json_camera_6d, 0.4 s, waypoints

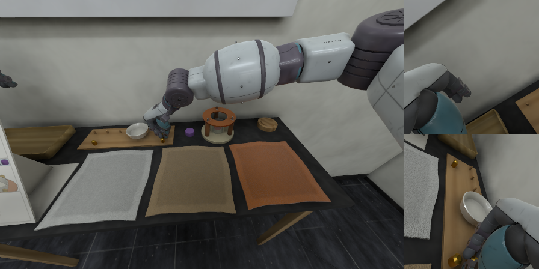R -169 -3 582, 4 67 74, -92 -26 29, 2, tips 22 45 153, 30 66 154, 5 69 155. L -597 -116 363, 0 74 67, 9 67 -74, 119, tips 21 13 152, 30 -130 154, 6 -130 154. Base. Head -5 42. Camera 416, 0 -74 -67
{"right": {"position": [-0.169, -0.003, 0.582], "rotation": [-0.382, 0.697, -0.607, -0.923, -0.257, 0.286], "gripper": 0.002, "thumb": [0.022, 0.045, 0.153], "index": [0.030, 0.066, 0.154], "middle": [0.005, 0.069, 0.155]}, "left": {"position": [-0.597, -0.116, 0.363], "rotation": [0.996, -0.059, 0.065, 0.087, 0.666, -0.740], "gripper": 0.119, "thumb": [0.021, 0.013, 0.152], "index": [0.030, -0.130, 0.154], "middle": [0.006, -0.130, 0.154]}, "base": [0.000, 0.000, 0.000], "head": [-0.087, 0.733]}

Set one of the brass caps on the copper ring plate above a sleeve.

{"right": {"position": [-0.169, -0.010, 0.575], "rotation": [-0.383, 0.695, -0.609, -0.923, -0.262, 0.281], "gripper": 0.000, "thumb": [0.024, 0.068, 0.144], "index": [0.029, 0.053, 0.148], "middle": [0.007, 0.059, 0.150]}, "left": {"position": [-0.597, -0.116, 0.363], "rotation": [0.996, -0.059, 0.065, 0.087, 0.666, -0.740], "gripper": 0.119, "thumb": [0.021, 0.013, 0.152], "index": [0.030, -0.130, 0.154], "middle": [0.006, -0.130, 0.154]}, "base": [0.000, 0.000, 0.000], "head": [-0.087, 0.733]}
